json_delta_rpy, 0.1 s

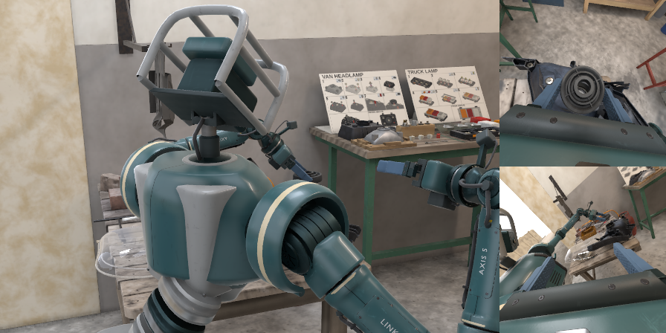R 296 -250 412, 25 96 -13, 88 -28 -38, 110. L 601 302 238, 57 -43 -70, -60 -80 -1, 76. Base. Camera -555 -800 694, 63 74 -26, 76 -65 -2

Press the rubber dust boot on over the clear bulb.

{"left": {"position": {"x": 0.5, "y": -0.9, "z": -8.4}, "rotation": {"roll": 0.0, "pitch": 0.1, "yaw": -0.2}, "grip": 0.68}}
